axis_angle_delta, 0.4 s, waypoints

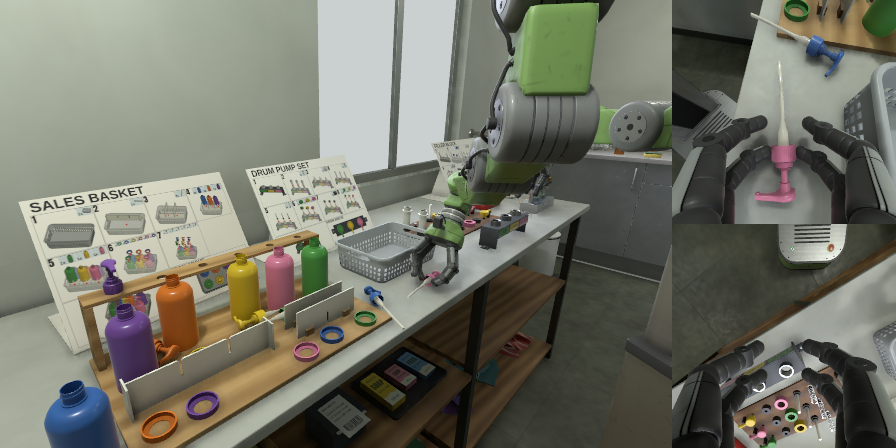R 527 -193 1038, 0 0 -100, 0 100 0, 41, tips 18 -29 147, 18 28 147, -18 28 147, -18 -28 147. L 396 158 869, -29 50 -82, 81 58 7, 37, tips 19 27 147, 18 -26 147, -18 -21 145, -18 21 145. Base. Camera -348 569 1276, 92 -22 -31, -23 -97 0

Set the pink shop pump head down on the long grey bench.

right position: 0.0 0.0 0.0; rotation: -1.00 0.06 -0.03 0.1; gripper: 4.1; thumb: 0.0 0.0 0.1; index: 0.0 0.0 0.0; middle: 0.0 0.0 0.0; ring: 0.0 0.0 0.0
left position: 0.0 0.0 1.8; gripper: 3.8; thumb: -0.1 0.0 -0.1; index: 0.0 -0.1 0.0; middle: 0.0 -0.4 0.1; ring: 0.0 0.4 0.0
base: 0.0 0.0 0.0
